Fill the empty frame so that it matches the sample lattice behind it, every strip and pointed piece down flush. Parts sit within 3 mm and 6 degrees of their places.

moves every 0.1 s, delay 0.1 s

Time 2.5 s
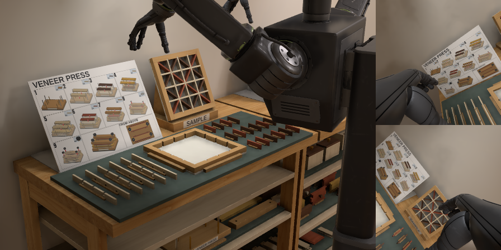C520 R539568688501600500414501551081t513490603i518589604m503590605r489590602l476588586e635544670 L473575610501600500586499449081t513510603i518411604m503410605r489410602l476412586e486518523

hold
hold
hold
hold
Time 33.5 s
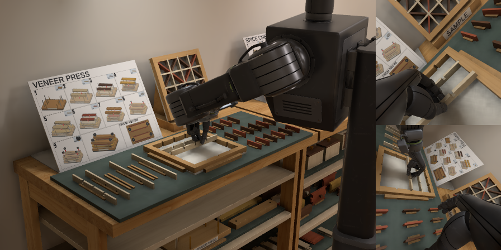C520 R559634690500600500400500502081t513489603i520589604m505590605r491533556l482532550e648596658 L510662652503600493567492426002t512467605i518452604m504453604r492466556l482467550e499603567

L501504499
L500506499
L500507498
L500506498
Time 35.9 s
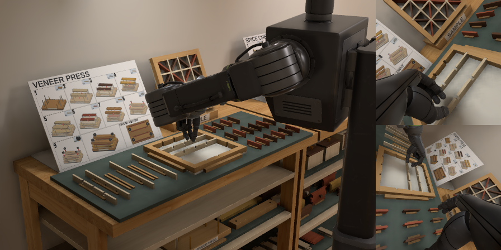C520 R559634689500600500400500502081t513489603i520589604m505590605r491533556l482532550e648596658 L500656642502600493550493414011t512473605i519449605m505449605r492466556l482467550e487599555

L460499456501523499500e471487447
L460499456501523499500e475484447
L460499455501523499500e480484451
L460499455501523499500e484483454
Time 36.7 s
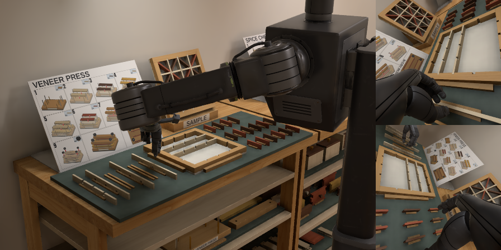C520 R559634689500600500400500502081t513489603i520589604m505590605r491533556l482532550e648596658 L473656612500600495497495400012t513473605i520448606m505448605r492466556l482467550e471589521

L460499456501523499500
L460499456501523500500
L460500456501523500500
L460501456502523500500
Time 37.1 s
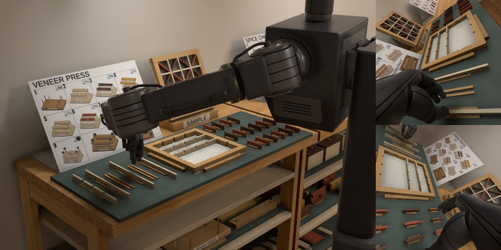C520 R559634689500600500400500502081t513489603i520589604m505590605r491533556l482532550e648596658 L459656597499600496471496404012t513473605i520448606m505448605r492466556l482467550e471589511

L461504457502523499500
L462508457501523499500
L465510461501523500500
L470510466501522500500e499503521
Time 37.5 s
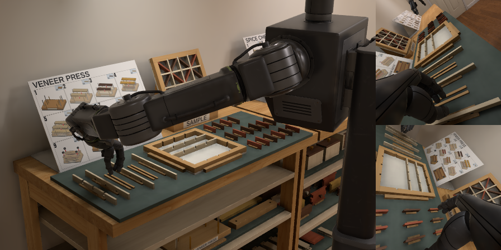C520 R559634689500600500400500502081t513489603i520589604m505590605r491533556l482532550e648596658 L445657583500600499446499416012t513473605i520448606m505448605r492466556l482467550e472591508

L477508475501519500500
L485506482500515501500
L492503490499510501500
hold
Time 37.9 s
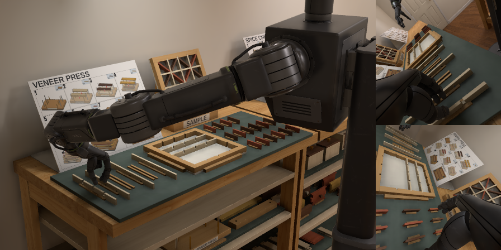C520 R559634689500600500400500502081t513489603i520589604m505590605r491533556l482532550e648596658 L438660574500600500430500429012t513473605i520448606m505448605r492466556l482467550e472593514

L500500498
hold
hold
hold
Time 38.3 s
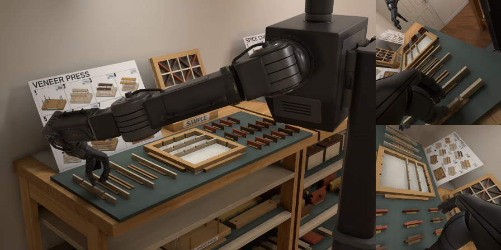C520 R559634689500600500400500502081t513489603i520589604m505590605r491533556l482532550e648596658 L437661574500600500428499431012t513473605i520448606m505448605r492466556l482467550e472593516

L501508499501499500500
L501516499
L502518499
L501514499
L501508499
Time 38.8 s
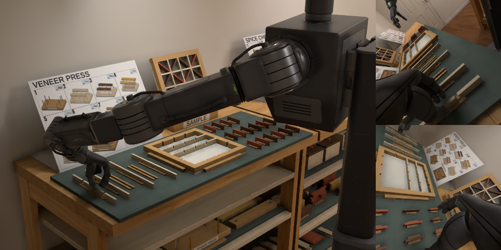C520 R559634689500600500400500502081t513489603i520589604m505590605r491533556l482532550e648596658 L437665574500600500428500431012t513473605i520448606m505448605r492466556l482467550e473595518

hold
hold
hold
Lt500496500i499502500m499502500
Lm499503500
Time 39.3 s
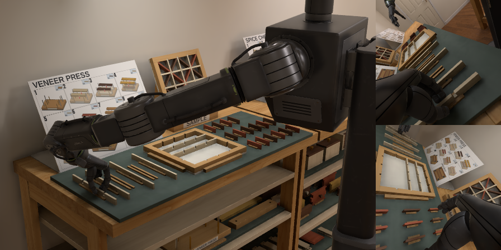C520 R559634689500600500400500502081t513489603i520589604m505590605r491533556l482532550e648596658 L437667574500600500428500430012t513473605i520448606m505448605r492466556l482467550e473596519

Lt500495500i499503500
Lt500495499i499504499m499504499
Li499504499m499504499
Lt500496499i499504499
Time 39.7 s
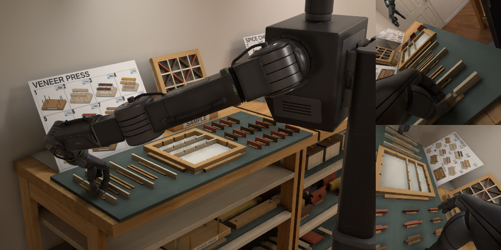C520 R559634689500600500400500502081t513489603i520589604m505590605r491533556l482532550e648596658 L437667574500600500428500430005t513468605i519451606m504451605r492466556l482467550e473596519

Lt501493498i499504498m500504498
Lt501492498i499504499m500504498
Lm500504498
Lt500491498i499504499m500504498
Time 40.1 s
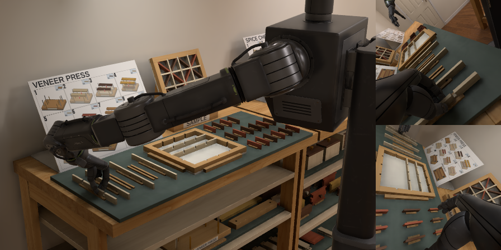C520 R559634689500600500400500502081t513489603i520589604m505590605r491533556l482532550e648596658 L437667574500600500428500430003t513468605i518453605m504453604r492466556l482467550e473596519

Lt500491497
hold
hold
L501495499
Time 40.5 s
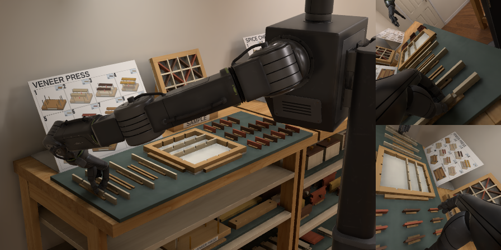C520 R559634689500600500400500502081t513489603i520589604m505590605r491533556l482532550e648596658 L437667574500600500428500430002t512468605i517453605m503453604r492466556l482467550e473596519

L501490499
L502483500
L505479502
L512477508500497500500
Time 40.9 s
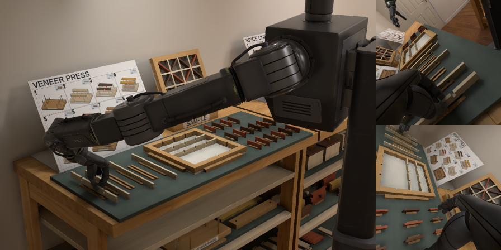C520 R559634689500600500400500502081t513489603i520589604m505590605r491533556l482532550e648596658 L437664574500600500428500430002t512467605i517453605m503453604r492466556l482467550e473595517

L520477515500492500500
L530478524500486499500e498488478
L538480530500481499500
L543487534500479499500
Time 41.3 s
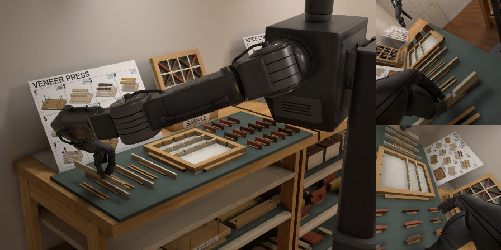C520 R559634689500600500400500502081t513489603i520589604m505590605r491533556l482532550e648596658 L443656579499600500434499425002t512467605i517453605m503453604r492466556l482467550e472591510

L545493535500478499500
L545497536500478499500
L545499536500477499500
L545499536501477500500e496492513
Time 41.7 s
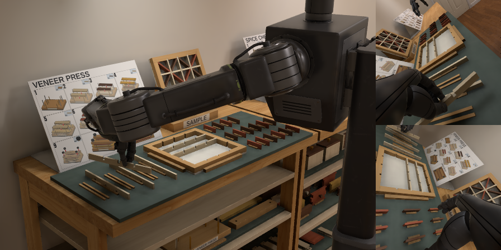C520 R559634689500600500400500502081t513489603i520589604m505590605r491533556l482532550e648596658 L457653591499600498455498411002t512467605i517453605m503453604r492466556l482467550e472589506

L545499536501477500500
L545499536501478500500
L545499536500478499500
L544499536500478499500
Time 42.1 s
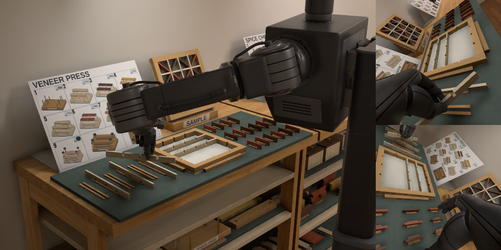C520 R559634689500600500400500502081t513489603i520589604m505590605r491533556l482532550e648596658 L472654604500600497481497402002t512467605i517453605m503453604r492466556l482467550e470587512

L544499536500477499500
L544498536501477500500
L544498536501477500500
L543499536500477501500
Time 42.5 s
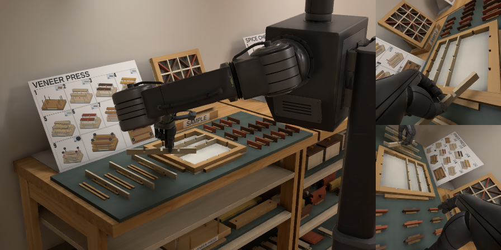C520 R559634690500600500400500502081t513489603i520589604m505590605r491533556l482532550e648596658 L488654617501600496507496400002t512467605i517453605m503453604r492466556l482467550e472591524

L543499536500477500500
L543499536500477500500
L543500535500477500500e530518552
L541502532500477501500e532511553
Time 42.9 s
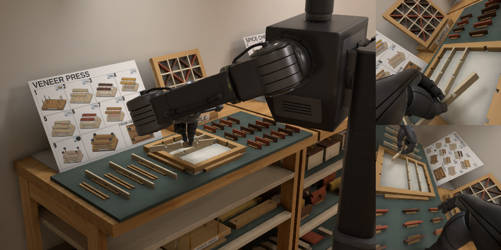C520 R559634690500600500400500502081t513489603i520589604m505590605r491533556l482532550e648596658 L502653630502600497533496406002t512467605i517453605m503453604r492466556l482467550e479599540

L537504529500477501500e533507549
L530506523500479500500e531507540
L522507516500482500500
L513508508500488500500
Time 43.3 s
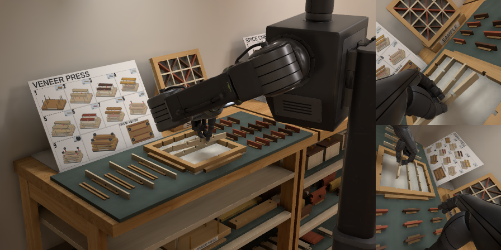C520 R559634690500600500400500502081t513489603i520589604m505590605r491533556l482532550e648596658 L515655641503600497557496418002t512467605i517453605m503453604r492466556l482467550e490603556

L506508502500493501500
L501505499500496500500
L500502499
hold
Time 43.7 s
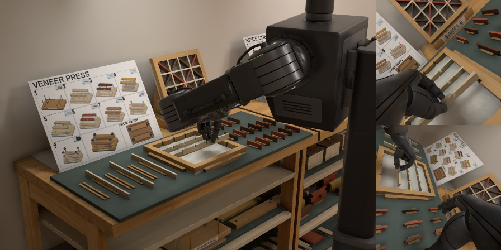C520 R559634689500600500400500502081t513489603i520589604m505590605r491533556l482532550e648596658 L518657643503600497566496425002t512467605i517453605m503453604r492466556l482467550e494605560

hold
hold
L501502498502501502500
L501504497505502502500
L501504497
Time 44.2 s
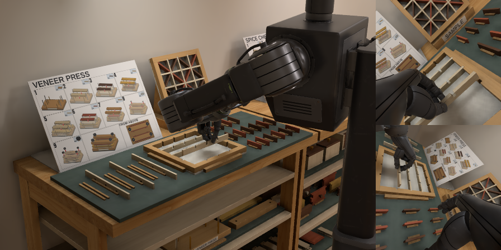C520 R559634690500600500400500502081t513489603i520589604m505590605r491533556l482532550e648596658 L518658643503600498567496426002t512467605i517453605m503453604r492466556l482467550e495605560

L501503498503501501500
L501504498
L501505499
L500505499
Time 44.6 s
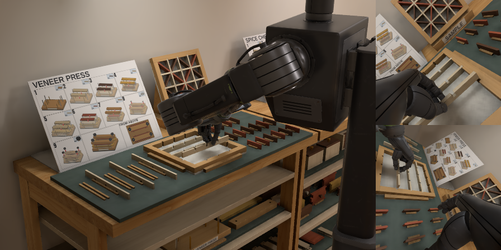C520 R559634689500600500400500502081t513489603i520589604m505590605r491533556l482532550e648596658 L519659643501600501566500425002t512467605i517453605m503453604r492466556l482467550e494607559

L500504498
hold
L500501498
L501501499
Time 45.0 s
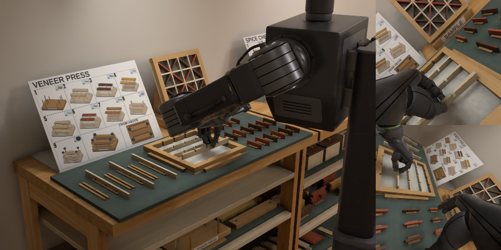C520 R559634690500600500400500502081t513489603i520589604m505590605r491533556l482532550e648596658 L519661643501600502566500425002t512467605i517453605m503453604r492466556l482467550e495607559

L501501500
L501501499
hold
L500500498
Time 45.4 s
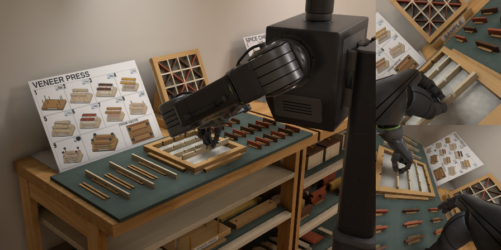C520 R559634689500600500400500502081t513489603i520589604m505590605r491533556l482532550e648596658 L519662643501600502566500425002t512467605i517453605m503453604r492466556l482467550e495608559

hold
hold
L500502499
L500505499
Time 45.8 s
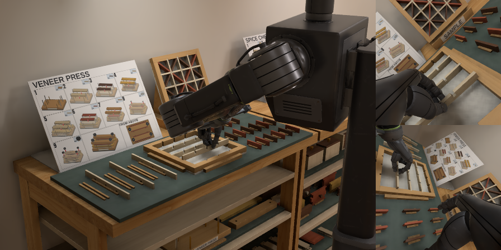C520 R559634690500600500400500502081t513489603i520589604m505590605r491533556l482532550e648596658 L519662643501600502566500425002t512467605i517453605m503453604r492466556l482467550e495608559

L500508499
L500508498
L500507498e506509498
L500505499e506510497
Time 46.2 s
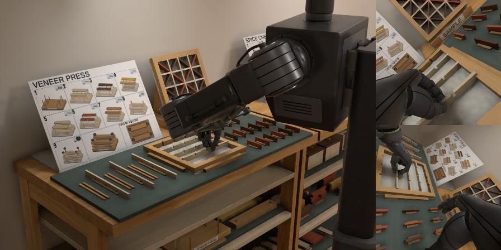C520 R559634689500600500400500502081t513489603i520589604m505590605r491533556l482532550e648596658 L519664643501600501566500425002t512467605i517453605m503453604r492466556l482467550e496609559

L500503499e505508498
hold
hold
hold
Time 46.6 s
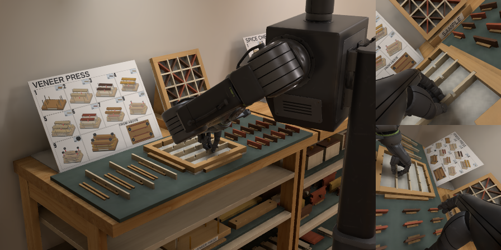C520 R559634689500600500400500502081t513489603i520589604m505590605r491533556l482532550e648596658 L519666643501600502566500425002t512467605i517453605m503453604r492466556l482467550e497611558

L501501498t500499499i500502499m500502499
Lt500499500i500499500m500500501
Lt500501500m500499500
L501499497t500501500i500498500m500498500
L501495498t500502500i500498500m500497500
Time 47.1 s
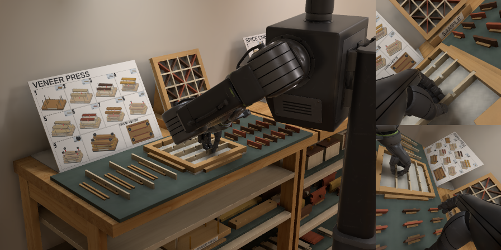C520 R559634690500600500400500502081t513489603i520589604m505590605r491533556l482532550e648596658 L519666643501600502566500425004t512469605i517452605m503452605r492466556l482467550e497612557

L501490498t500503500i499497500m500497500
L500485498500501500500
L498481497500502500500t500503500i501499500
L494478495500506500500i502500500m501500500
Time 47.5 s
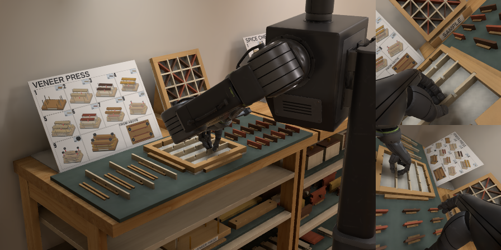C520 R559634689500600500400500502081t513489603i520589604m505590605r491533556l482532550e648596658 L519663643501600502566500424010t512471605i517449605m503449604r492466556l482467550e497611557

L491477492500511500500i502500500m502500501
L485483488500517500500i502500500
L481491484500520500500t501500500m501499501
L478497482500522500500e474485474
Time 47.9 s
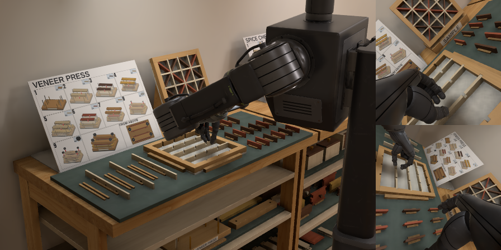C520 R559634690500600500400500502081t513489603i520589604m505590605r491533556l482532550e648596658 L516656641501600501557500418012t512473605i519449605m505449605r492466556l482467550e491607554

L478499482500522500500
L477499482500522500500
L478499482500522500500
L477499482500523500500
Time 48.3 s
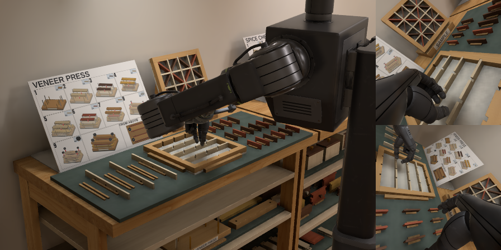C520 R559634689500600500400500502081t513489603i520589604m505590605r491533556l482532550e648596658 L508656635501600501533500406012t513473605i520449605m505448606r492466556l482467550e482602544

L477499482500523500500
L477499482500522500500
L477499482500522500500
L477499483500522500500e488476488
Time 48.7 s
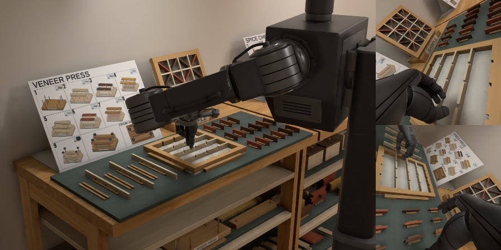C520 R559634689500600500400500502081t513489603i520589604m505590605r491533556l482532550e648596658 L500656629501600500506500400012t513473605i520449605m505448606r492466556l482467550e476596536

L478499483500522500500e489475489
L477499483500522500500
L477499482500522501500
L477499482500522501500
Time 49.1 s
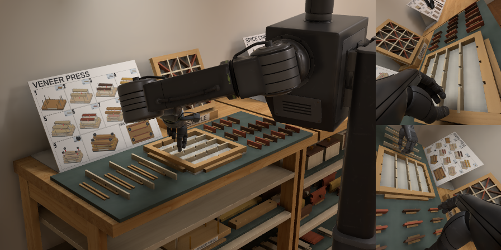C520 R559634690500600500400500502081t513489603i520589604m505590605r491533556l482532550e648596658 L493656623501600500480500402012t513473605i520449605m505448606r492466556l482467550e472588531

L477501482500522500500
L478504483500523500500
L478507483500523500500
L480509484500523500500
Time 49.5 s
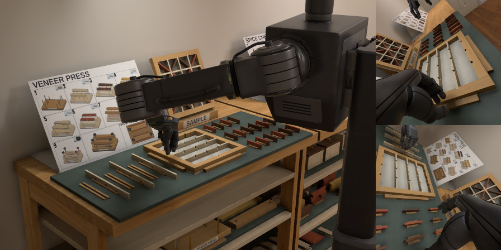C520 R559634689500600500400500502081t513489603i520589604m505590605r491533556l482532550e648596658 L484656618500600500455500411012t513473605i520449605m505448606r492466556l482467550e472588528

L483509486500522500500
L488508489500519500500
L492507492500515500500
L496504495500509501500
